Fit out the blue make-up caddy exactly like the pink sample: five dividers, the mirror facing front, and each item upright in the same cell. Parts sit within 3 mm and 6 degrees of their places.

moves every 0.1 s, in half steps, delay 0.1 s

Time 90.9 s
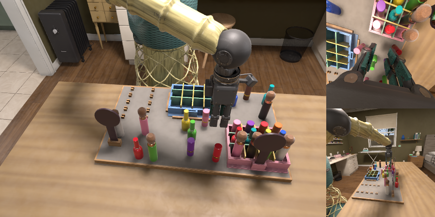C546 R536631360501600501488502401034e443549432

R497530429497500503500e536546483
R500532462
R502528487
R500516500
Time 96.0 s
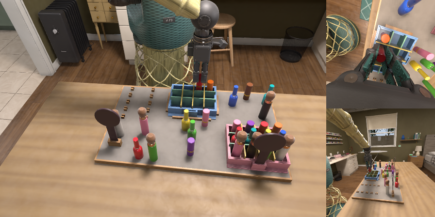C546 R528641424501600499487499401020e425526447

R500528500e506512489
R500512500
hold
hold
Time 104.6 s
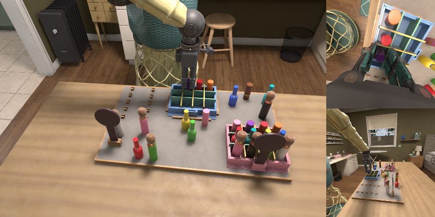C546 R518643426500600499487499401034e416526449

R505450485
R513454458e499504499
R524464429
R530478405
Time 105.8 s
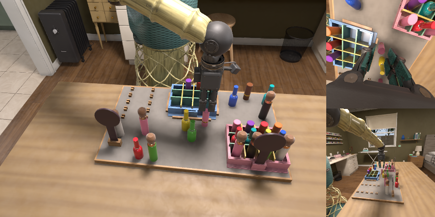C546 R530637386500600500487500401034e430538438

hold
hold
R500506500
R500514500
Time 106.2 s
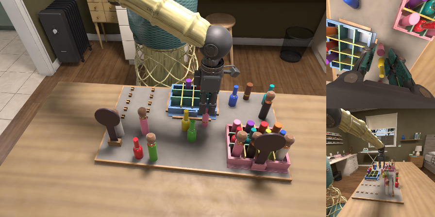C546 R530639386500600500487500401034e430539438

R500526500
R500534500
R501530501e499518490
R503518500e498516491
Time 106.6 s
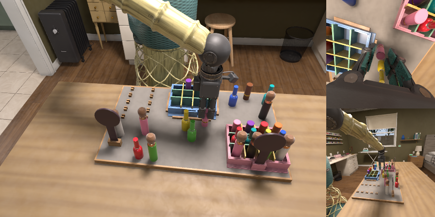C546 R531645386500600500487500401034e431542436

R500508500e500506497
R500502500
hold
hold
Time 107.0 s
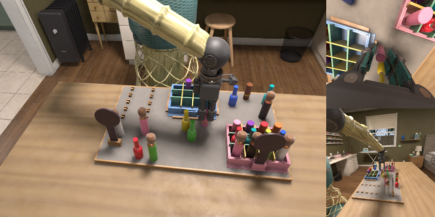C546 R531647386500600500487500401034e431543436

R500500500500498500482
hold
hold
hold
R500498500
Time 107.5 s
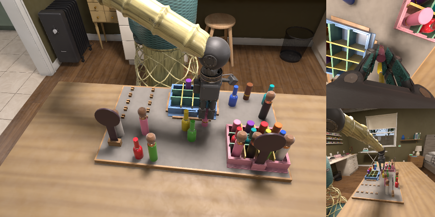C546 R531647386500600500488500401020e431543436

R501484501
R500468503
R492440512
R485420528e471458527
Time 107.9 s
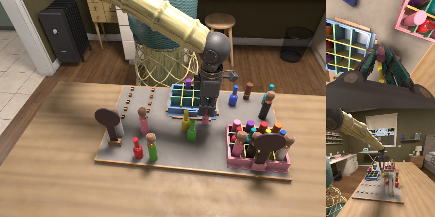C546 R530640387500600500488500401019e429539438

R471414551e452450536
R458424576e439446545
R449442593e430448551
R443464604e427456551
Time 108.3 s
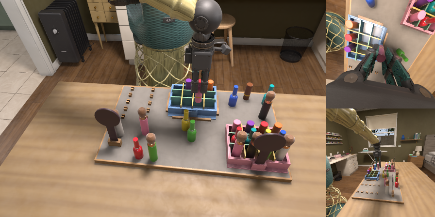C546 R521623402500600499488499401019e416527448

R443486606e429468546
R443504604e434478541
R455530582
R471550554
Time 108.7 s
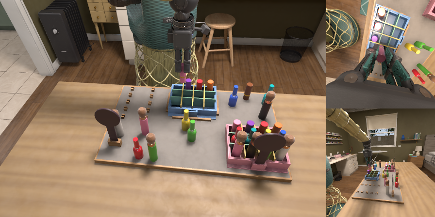C546 R510622422500600498488499401019e405522455

R486552526
R495538510
R500518503
hold
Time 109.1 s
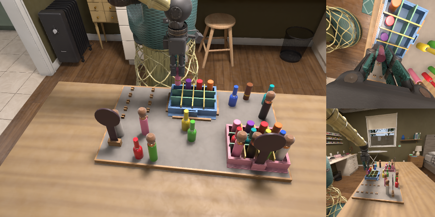C546 R507632427500600500488500401019e403523455

hold
R500512500500502500500e496508493
R500528500499502499500
R500546500
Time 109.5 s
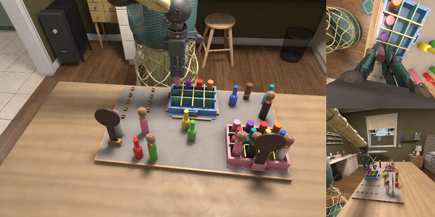C546 R507635427500600499487499401019e403524454

R500556500
R501548501e511518482
R501528501
R499512501
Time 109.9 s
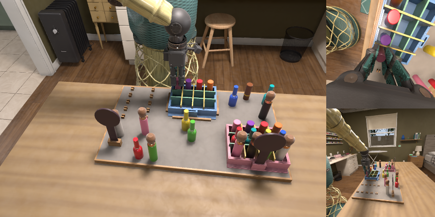C546 R507645427500600499487499401019e405528451

R500502500
hold
hold
R500502500500500500514
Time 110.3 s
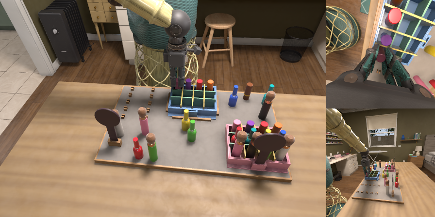C546 R507645427500600499487499401020e405528451

hold
hold
hold
R501492501
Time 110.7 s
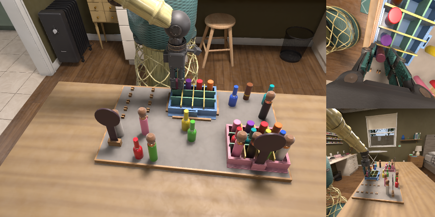C546 R507646427501600499487499401034e405528450

R501480501
R504464499
R510448496e494486514
R532442490e512486508
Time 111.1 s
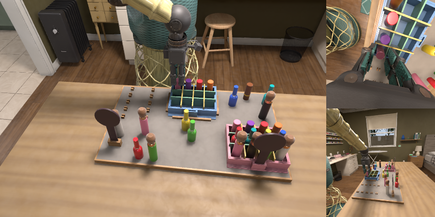C546 R508638426501600499487499401034e404525453

R562446481e544486495
R587458474e574490483
R600472470e590498477
R606482468e597508473
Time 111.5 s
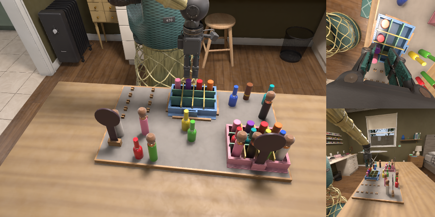C546 R526628421500600499487499401034e419523450

R608490467500500500500e599514475
R608496469e600518476
R608502469e599524477
R593512472
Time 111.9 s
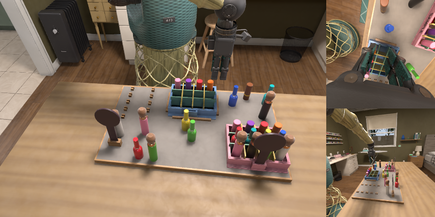C546 R546627415500600500487500401034e436526446

R570526479
R544530486
R519530494
R503522497
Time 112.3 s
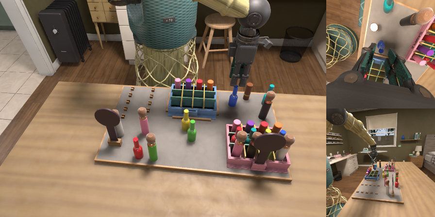C546 R560633411500600500487500401034e453532443

hold
hold
hold
R499506501500500500493
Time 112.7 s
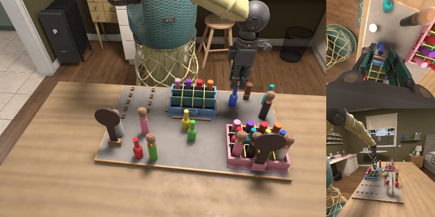C546 R560634411500600500487500401034e453532442

R499516501
R500526500e500518489
R501534499501498499500e502522487
R500530500e505516490
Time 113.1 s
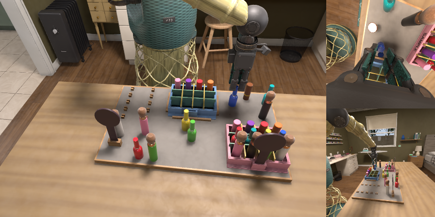C546 R560640411500600500488500401027e453535441

R500518500500500500500e503508494
hold
R500502500
hold
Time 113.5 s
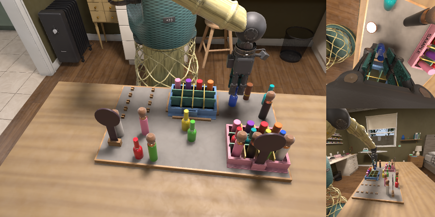C546 R560642411500600500488500401027e454536440

hold
R499500501500500500482
hold
R500500500
hold
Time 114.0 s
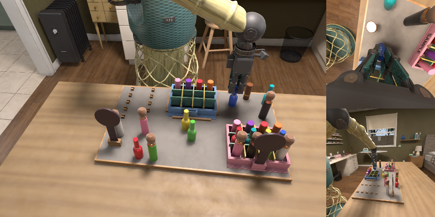C546 R560642411500600500488500401012e453536440

R501498501
R501486501
R497472500
R482450501
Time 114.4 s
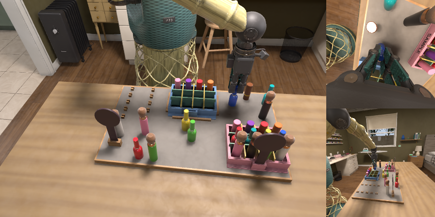C546 R560640411500600500488500401011e453535441

R463434504e454468518
R435434506e428466520
R413448506e413468520
R418472505e423480516
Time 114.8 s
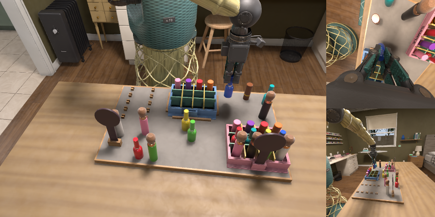C546 R549627412501600500488500401011e438527445

R436492504e443490512
R464510503e470500503
R487518501e493506495
R499516501e503506494
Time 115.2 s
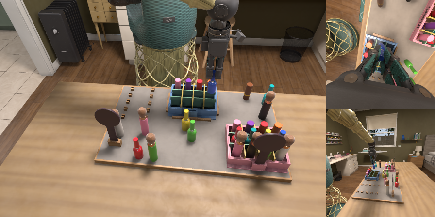C546 R538626413501600500488500401011e430526446

Re504502499
hold
hold
R500512500500502500500
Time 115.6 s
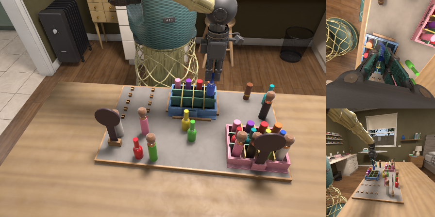C546 R537628413500600500488500401011e430527446

R500528500
R500546500e506520486
R501556499e508524482
R500546500e509518486
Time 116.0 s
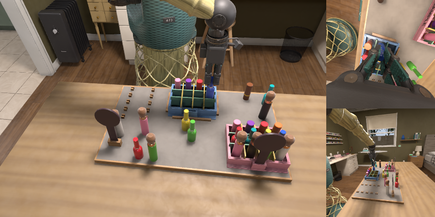C546 R537635413500600500487500401011e432530443

R501526501e505510493
R500512503
hold
hold
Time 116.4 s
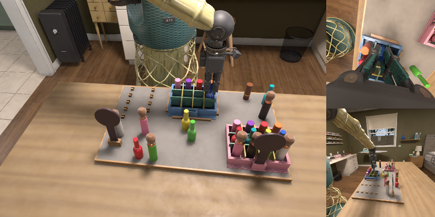C546 R538641413500600500487500401011e433532442

hold
R500500500500500500515
hold
hold
R500500500
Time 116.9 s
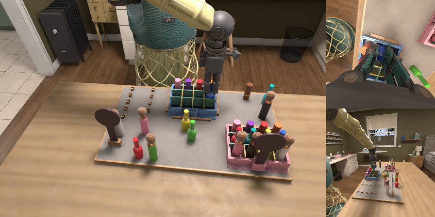C546 R537641412501600500487500401027e432532442

R500498500
R500486500
R499470499
R492452491
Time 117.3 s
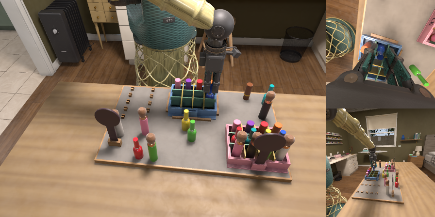C546 R537639412501600500487500401027e432531443

R481444477e474486510
R458452449e459500505
R437468422e450512499
R425484409e449522495
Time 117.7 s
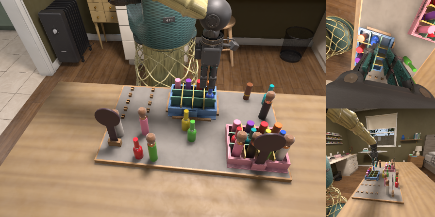C546 R529628402501600500487501401027e423530445

R423494407499500501500e454526491
R436512421
R450528440
R473536465
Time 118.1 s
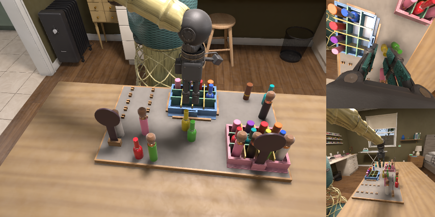C546 R514630384500600500487501401027e415536442

R492530488
R500518500
hold
hold
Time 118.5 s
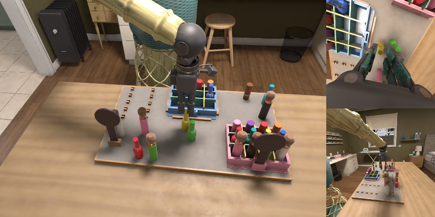C546 R513634382500600500487500401027e415538441

hold
R501506501
R501514501
R500528500e500516492
R500534500500498500500e500520489
